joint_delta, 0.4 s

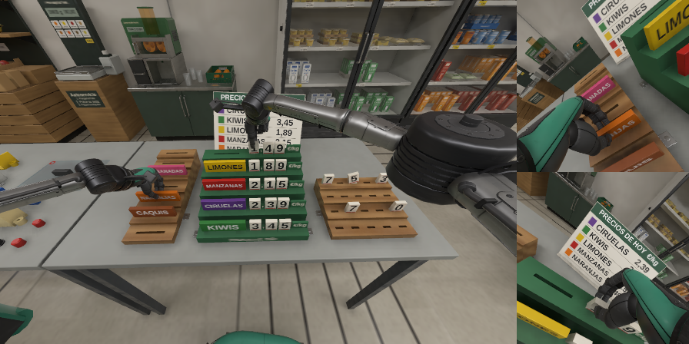R joints 94 3 -91 60 -122 64 -121, 637 88 212, 5 3 -100, 99 12 5, 11, tips 15 33 124, 24 58 126, 6 59 126, -10 43 56, -22 42 51. L joints 55 86 -71 111 47 -41 53, 483 402 89, 7 1 -100, -99 -13 -7, 11, tips 15 -34 124, 24 -61 125, 7 -60 126, -10 -40 66, -21 -39 60. Torso joints 302. Base. Head 6 38. Camera 116 9 544, 74 8 -67, 11 -99 -1

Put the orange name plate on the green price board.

R528533516538521527488520t500489500i500512500m500512500r500497503l500498504 L500499500500498500501489t500495499i500503500m499504500r500500500l500500500
